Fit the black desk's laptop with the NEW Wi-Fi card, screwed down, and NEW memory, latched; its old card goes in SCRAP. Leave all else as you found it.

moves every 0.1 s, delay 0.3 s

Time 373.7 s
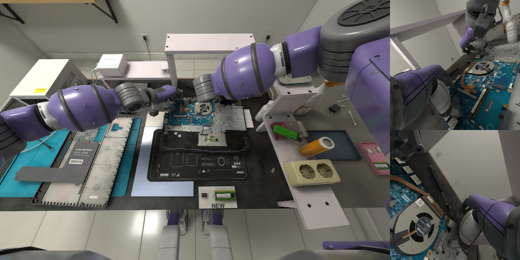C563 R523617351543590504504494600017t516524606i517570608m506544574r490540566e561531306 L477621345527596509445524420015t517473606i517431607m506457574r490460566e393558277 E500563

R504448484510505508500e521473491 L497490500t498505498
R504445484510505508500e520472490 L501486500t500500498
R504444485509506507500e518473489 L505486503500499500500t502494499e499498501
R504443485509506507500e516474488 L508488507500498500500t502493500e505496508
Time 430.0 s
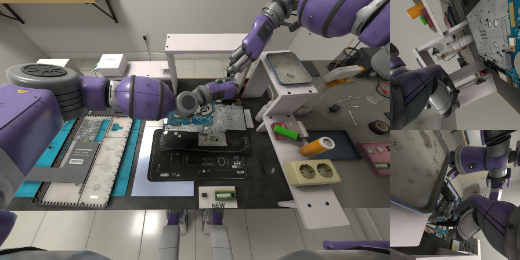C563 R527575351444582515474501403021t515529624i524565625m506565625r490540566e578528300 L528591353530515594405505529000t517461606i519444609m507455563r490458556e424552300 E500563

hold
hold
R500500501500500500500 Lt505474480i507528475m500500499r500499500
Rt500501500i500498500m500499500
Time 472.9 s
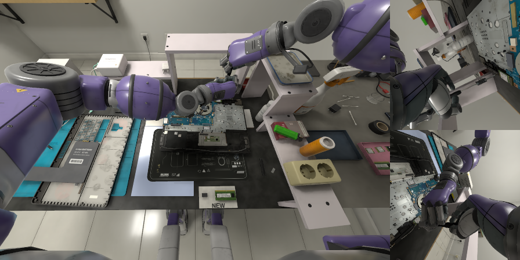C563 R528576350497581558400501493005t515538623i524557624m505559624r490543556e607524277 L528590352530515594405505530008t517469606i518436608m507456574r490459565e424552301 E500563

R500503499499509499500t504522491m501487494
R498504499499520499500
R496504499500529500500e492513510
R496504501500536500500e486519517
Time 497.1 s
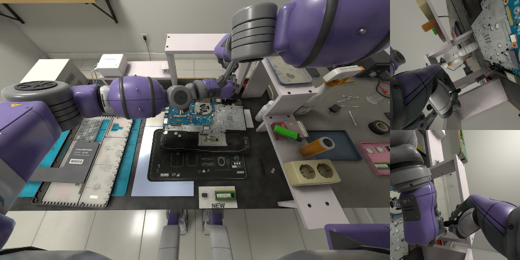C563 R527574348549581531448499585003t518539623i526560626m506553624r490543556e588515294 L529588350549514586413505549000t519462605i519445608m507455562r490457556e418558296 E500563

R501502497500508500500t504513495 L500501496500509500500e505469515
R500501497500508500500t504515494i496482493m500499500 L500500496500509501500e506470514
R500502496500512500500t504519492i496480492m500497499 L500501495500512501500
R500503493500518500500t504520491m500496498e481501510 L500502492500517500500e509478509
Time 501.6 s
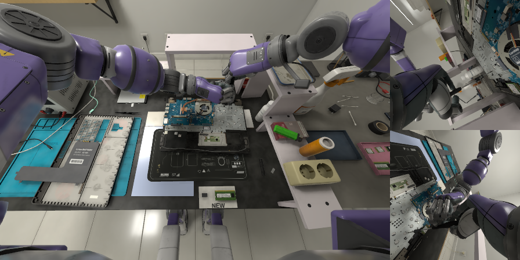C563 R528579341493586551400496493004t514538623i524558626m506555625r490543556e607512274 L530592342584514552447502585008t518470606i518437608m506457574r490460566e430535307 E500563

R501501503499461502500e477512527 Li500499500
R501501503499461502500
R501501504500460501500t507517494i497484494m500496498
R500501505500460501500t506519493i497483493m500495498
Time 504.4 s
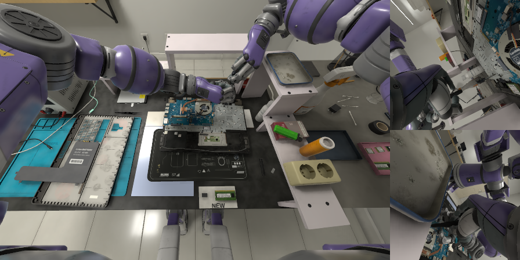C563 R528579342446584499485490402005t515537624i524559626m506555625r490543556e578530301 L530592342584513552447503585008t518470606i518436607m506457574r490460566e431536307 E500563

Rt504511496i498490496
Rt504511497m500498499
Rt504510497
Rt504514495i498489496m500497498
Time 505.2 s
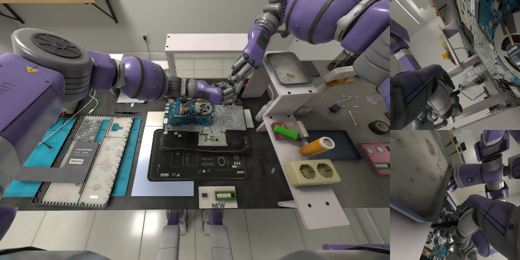C563 R528579342446584499485490402005t515536624i524558626m507555625r490543556e578530300 L532593343586505551448510585008t518470606i518436607m506457574r490460566e433543306 E500563

Lt499496500i500505500
Rt504517494
Rt504516494 Lt500497500i501505500
Li500505500
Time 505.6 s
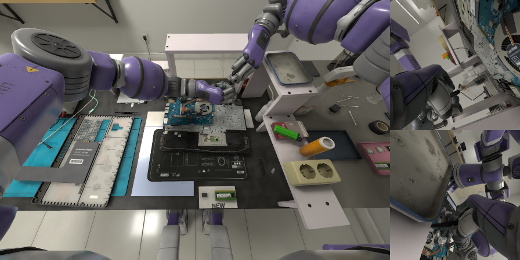C563 R528579342446584499485490402005t515537624i524558626m506554625r490543556e578530300 L532593343586505551448510585008t518470606i518436607m506457574r490460566e433542306 E500563

Rt504515495m500496498 Lt500498500i500505500
Rm500497498 Lt500498500i500501500
Rt504514495 Lt500497500i500499499
Lt500497500
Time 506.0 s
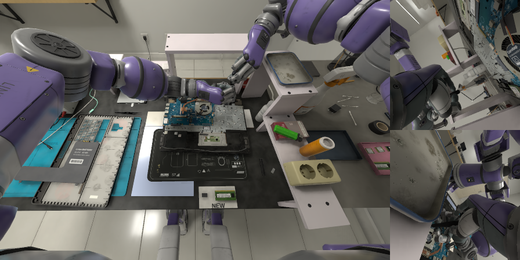C563 R528579342446584499485489402004t515537624i525558626m506554625r490543556e578530300 L532593343586505551448510585001t518465606i518442608m506457574r490460566e433542306 E500563

Ri497488496 Lt500497500
Rt505516494i497487495 Lt500499498i500504498
Lt502488492i503514492m500500498r500500497
Lt504478483i506523483m500500497
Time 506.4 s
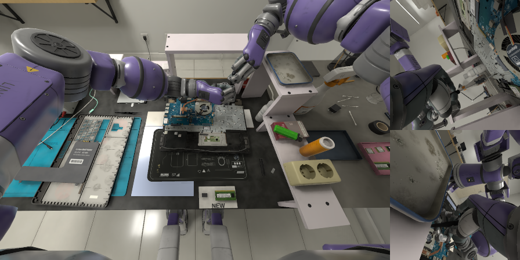C563 R528579342446584499485489402004t515537624i525558626m506554624r490543556e578530300 L532593343586505551448510585000t518462606i518442608m506457574r490460566e433542306 E500563

Lt504473479i506525479m500500497r500500497
Lt505472478i507526478m500500497r500500497
Lm500500497
Rt505517494i496486494m500496498 Li507527478m500500497r500500497
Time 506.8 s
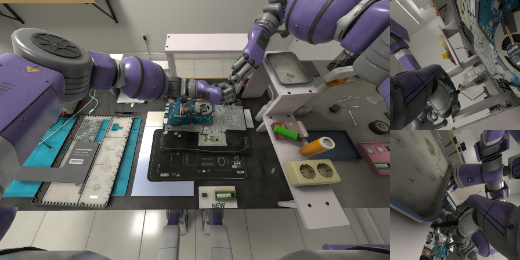C563 R528579342446584499485489402004t515537624i525558626m506554625r490543556e578530300 L532593343586505551448510585000t518462606i518443608m506457572r490460564e433542306 E500563

Li507527477m500500497r500499497
hold
Rt504514495i498488496 Lm500500497r500499497
Rt501505499i499495499m500499500
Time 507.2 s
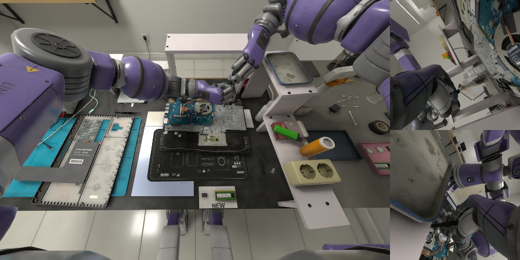C563 R528579342446584499485489402004t516537624i524559626m506554625r490543556e578530300 L532593343586505551448510585000t518461606i518443608m506457568r490460560e433542306 E500563

Rt500499500i500501500m500501500
Rt500499500m500501500 Lm500499498r500499499
Rt500498500i500502500m500502500 L500500500499500499500
Rt501498500i500502500m500502500
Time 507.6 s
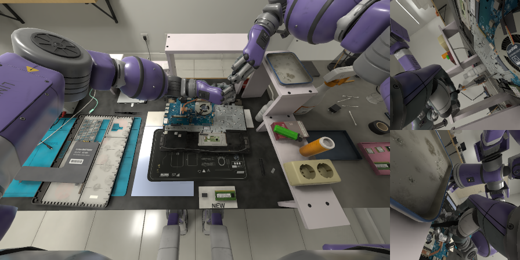C563 R528579342446584499485489402006t515536624i524560626m506555625r490543556e578530300 L532593343586506551448510585000t518461606i518443608m506457565r490458557e433542306 E500563

Rt501495500i500505500m500506500r500500501 L500500500500500500500
Rt500493500i500505499m500510499r500498505
Rm500508500r500499505 L500500500
Rr500499505
Rr500499505
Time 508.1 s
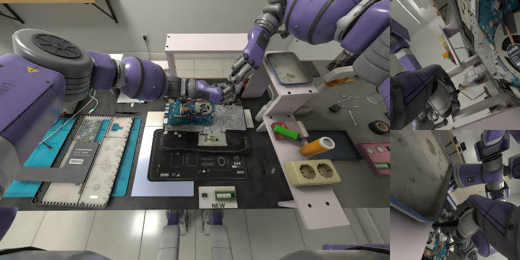C563 R528579342446584499485489402012t516533624i524563626m506559625r490543556e578530300 L532593342586505551449511585000t518461606i518443608m506456563r490457556e433543306 E500563

Rr500499504
Rr500499503
hold
hold
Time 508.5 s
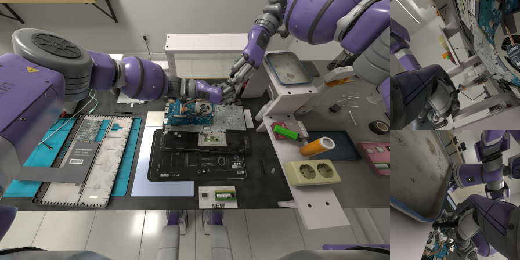C563 R528579342446584499485489402024t515528624i524567625m506566625r490541563e578530300 L532593342586505551448511585000t518461606i518443608m506456563r490457556e433543306 E500563

R500496500500501500500r500500501
R500492500500502499500
R500487500500505500500
R500482499500507500500
R500479499501509500500
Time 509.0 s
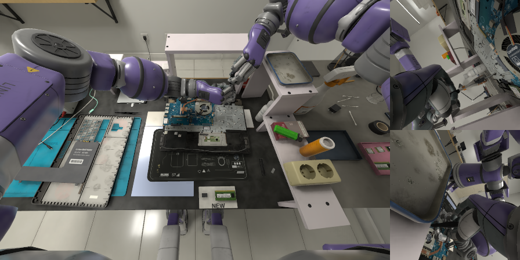C563 R528578342447585499484490402024t515528624i524567625m506566625r490540566e578530300 L532593342586505551448511585000t518461606i518443608m506456563r490457556e433543306 E500563

R500479499501512500500
R500482497502522500500e533488478
R500484495503532499500e544489467
R500484494504539499500e546489460
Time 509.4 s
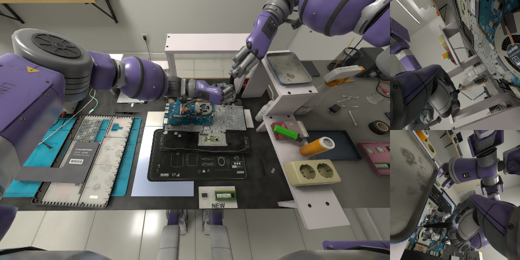C563 R528570342447585507473491404024t515528624i524567625m506566625r490540566e583527298 L532593342586505551449511585000t518461606i518443608m506456563r490457556e433543306 E500563

R498484494505543499500e543488456
R497486495505543499500e533486461 L500497500
R497488495505544499500e524483465 L500495500
R497489496503539500500e514479475 L499492501499499499500
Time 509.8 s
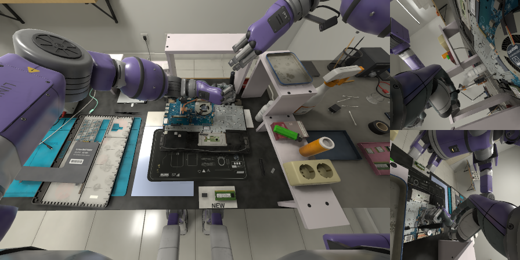C563 R528563341460585535430496429024t515528624i524567625m506566625r490540566e599523285 L532593343586505551449511585000t518461606i518443608m506456563r490457556e433543306 E500563

R497492497502532501500e506480485 L499491501
R497496499501529500500e501482493 L499491501498498499500
R497497499500529500500e497486500 L497494503495495498500
R496497499500529500500e494493507 L495497506492491496500
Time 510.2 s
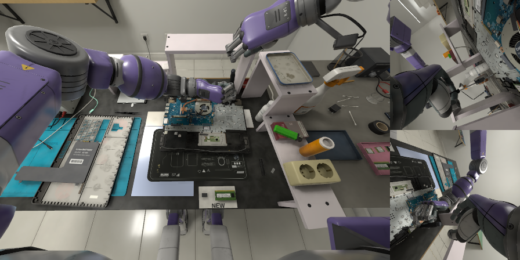C563 R528558340490583556402501482024t515528624i524567625m506566625r490540566e609515271 L532590343585505552448512585000t518461606i518443608m506456563r490457556e432541306 E500563

R496497500500530500500e492504514 L494499508491489494500
R497496501500536500500e485504523 L492501509488486492500
R497495502501541501500e476495530 L489503510484482491500
R496492501502542504500e470488531 L487504510483481490500
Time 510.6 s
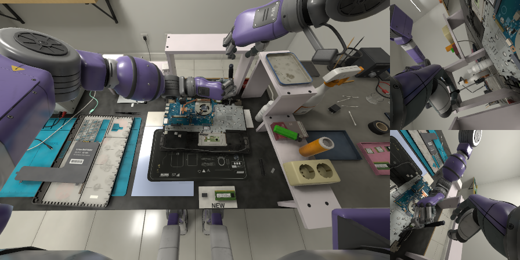C563 R528557340515582555403501524024t515528624i524567625m506566625r490540566e608509271 L530588345580506559441521578000t518461606i518443608m506456563r490457556e429542305 E500563

R497491499503541508500e470488527 L486506509483480489500
R499489495506537515500e479492517 L487507507483480489500
R501487492510533520500 L487508505483480490500
R502485490511531522500e491496506 L487508504483481490500
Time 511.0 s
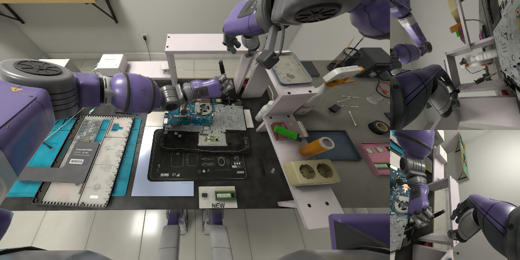C563 R527554339539583539433497574024t515528624i524567625m506566625r490540566e599508282 L525589350564513576428546552000t518461606i518443608m506456563r490457556e422551300 E500563

R501486490511531523500e489494507 L487510502482480490500
R500485490512531524500e487496509 L487509501483480489500
R500486490512530523500e483488508 L487510500483480489500
R501490492509524518500e485481504 L488511498483481490500
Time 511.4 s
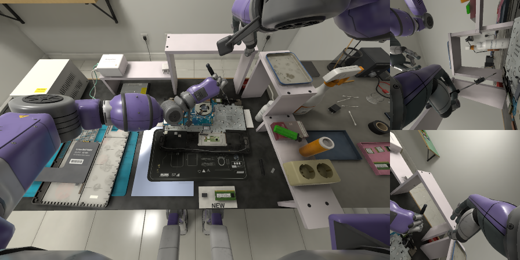C563 R527549336531589533480472594024t515528624i524567625m506566625r490540566e593506287 L518593353542526587427566516000t518461606i518443608m506456563r490457556e416563292 E500563

R501493494506517513500e487483501 L489513495482480490500
R500496497503510507500e493490501 L490513494482480490500
Re496496501 L491514493483480490500
L491514492483480490500
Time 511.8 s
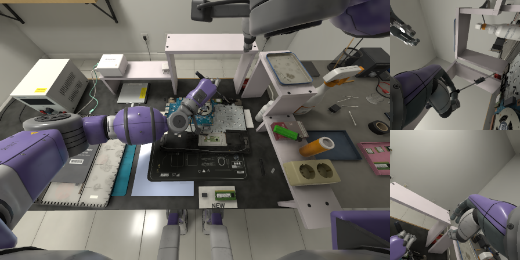C563 R527543332517591538528458587024t515528624i524567625m506566625r490540566e587501290 L512599352522545587439576476000t518461606i518443608m506456563r490457556e416572286 E500563

R500500500 L493513490483481490500
L494513488482480490500
L496512487482480490500t504474479i507527476m500499499r500499499
L497512486483480490500e522513494
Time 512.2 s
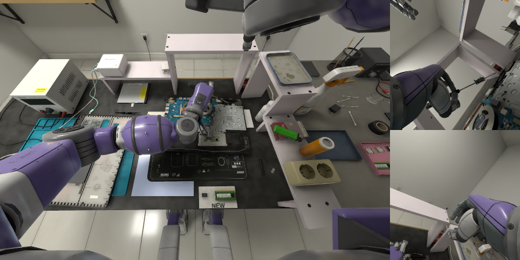C563 R527543332516591539534458584024t515528624i524567625m506566625r490540566e585498290 L507606349506565576463572441000t518461606i518443608m506456563r490457556e421579281 E500563

L498511486483480490500
L499510485483481490500
L501509484482481490500
L503507484482481491500
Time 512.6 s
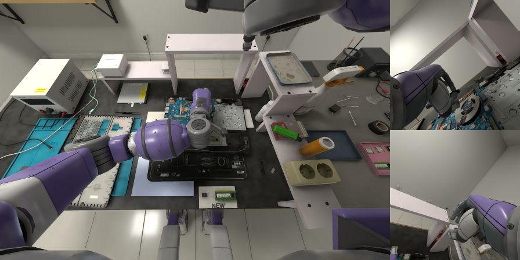C563 R527543332516591538534458584024t515528624i524567625m506566625r490540566e585498290 L505612342497583556494556417000t518461606i518443608m506455562r490457555e429586278 E500563

L503506485483481491500
L503505488487484493500e522504496
L503503492491490495500
L502501496495495497500
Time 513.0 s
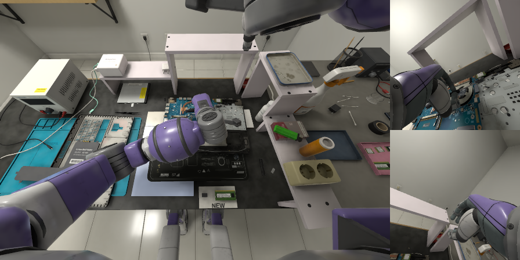C563 R527543332516591538534458584024t515528624i524567625m506566625r490540566e585498290 L505616334498595531526530408000t518461606i518443608m506455562r490456555e440591274 E500563

L500500498499498500500
L500500499
hold
hold
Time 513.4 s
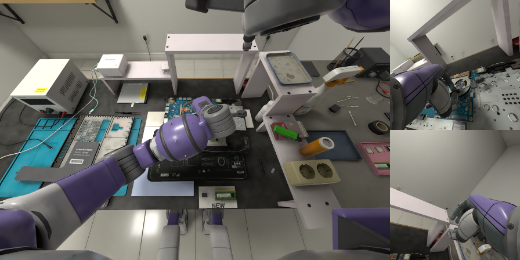C563 R527543332516591538534458584024t515528624i524567625m506566625r490540566e585498290 L506617331501598519540517410000t518461606i518443608m506455562r490456555e447592272 E500563

hold
hold
hold
R500499500
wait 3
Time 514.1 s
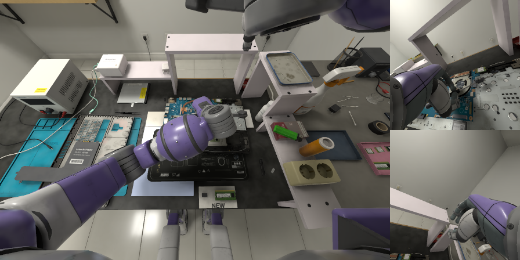C563 R527543332516591538534458584024t515528624i524567625m506566625r490540566e585498290 L506617330501598520540518410000t518461606i518443608m506455562r490456555e447592272 E500563

L500503499500501498500
L500506499501502497500
L500506499
L500504500
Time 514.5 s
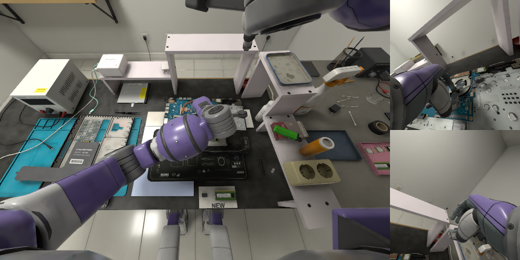C563 R527543332516591538534458584024t515528624i524567625m506566625r490540566e585498290 L506617330501598520540518410000t518461606i518443608m506455562r490456555e447592272 E500563

hold
L500502500
L500502500
hold
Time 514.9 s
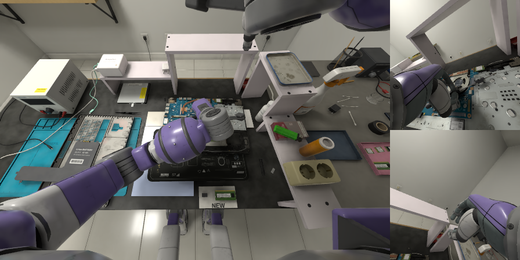C563 R527543332516591538534458584024t515528624i524567625m506566625r490540566e585498290 L506620330504598521539518410000t518461606i518443608m506455562r490456555e445593271 E500563

L500501500
hold
hold
hold
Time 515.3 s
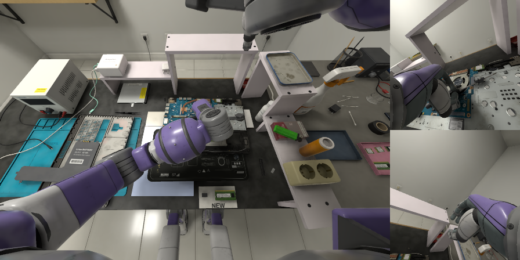C563 R527543332516591538534458584024t515528624i524567625m506566625r490540566e585498290 L506620330504598521539518410000t518461606i518443608m506455562r490456555e445593271 E500563

hold
hold
hold
hold
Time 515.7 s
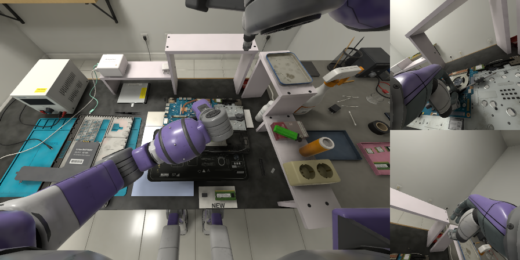C563 R527543332516591538534458584024t515528624i524567625m506566625r490540566e585498290 L506620330504598521539518410000t518461606i518443608m506455562r490456555e445593270 E500563

L500501500
hold
hold
hold
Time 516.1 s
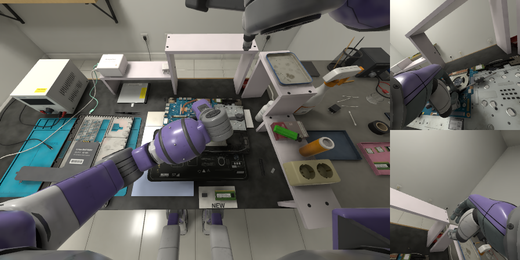C563 R527543332516591538534458584024t515528624i524567625m506566625r490540566e585498290 L506620330504598521539518410000t518461606i518443608m506455562r490456555e445593270 E500563

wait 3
L500499500
L500497500
L500496500
L500496500
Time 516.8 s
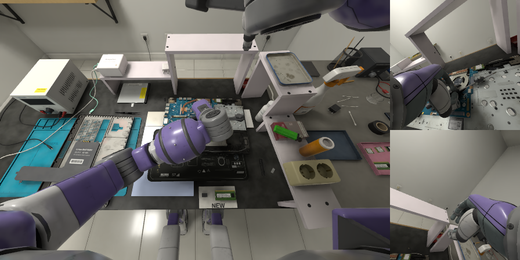C563 R527543332516591538534458584024t515528624i524567625m506566625r490540566e585498290 L506621330504598521539518410000t518461606i518443608m506455562r490456555e445593270 E500563

L500496500
hold
hold
hold
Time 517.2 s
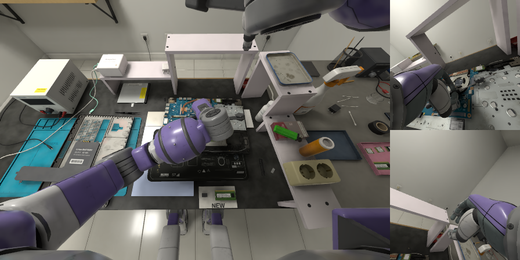C563 R527543332516591538534458584024t515528624i524567625m506566625r490540566e585498290 L506619330504598521539518410000t518461606i518443608m506455562r490456555e445593271 E500563

hold
hold
L500501499
L500502497500501500500i507527475
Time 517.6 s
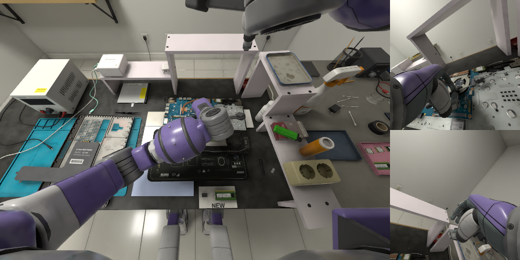C563 R527543332516591538534458584024t515528624i524567625m506566625r490540566e585498290 L506619330504598521539518410000t518461606i518443608m506455562r490456555e445593271 E500563

L500503496
L500504496
L500503498
L499502500
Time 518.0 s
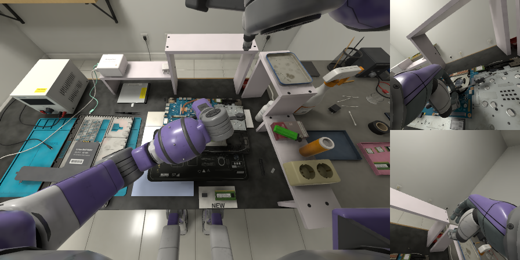C563 R527543332516591538534458584024t515528624i524567625m506566625r490540566e585498290 L506619330504598521539518409000t518461606i519443608m506455562r490456555e445593270 E500563

L499501501
L499501502
L500500502
L500499502
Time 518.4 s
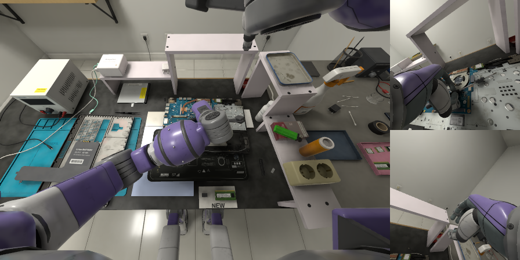C563 R527543332516591538534458584024t515528624i524567625m506566625r490540566e585498290 L506620329504598521538518409000t518461606i519443608m506455562r490456555e444594270 E500563

L500497502
L500495502500501500500
L501496505500504500500
L503497509500508500500
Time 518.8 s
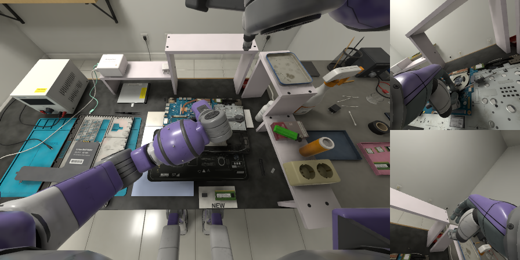C563 R527543332516591538534458584024t515528624i524567625m506566625r490540566e585498290 L506621329504598521538518409000t518461606i519443608m506455562r490456555e444594270 E500563

L505498512500510500500e491493511
L505499514500512500500
L505500515500513500500
L505499515500512500500
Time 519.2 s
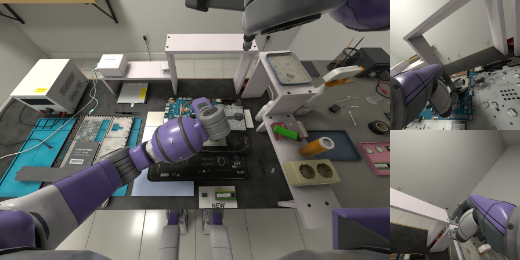C563 R527543332516591538534458584024t515528624i524567625m506566625r490540566e585498290 L507619332505598520533518407000t518461606i519443608m506455562r490456555e443593271 E500563

L505499514500511500500
L504499511500509500500
L502500506500505500500
L501500502500502499500
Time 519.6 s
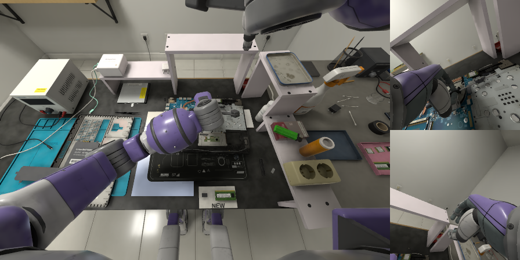C563 R527542332516591538534458584024t515528624i524567625m506566625r490540566e585498290 L509619338508598519515518403000t518461606i519443608m506455562r490456555e440589276 E500563

L500500500
hold
hold
L498500499496499500500
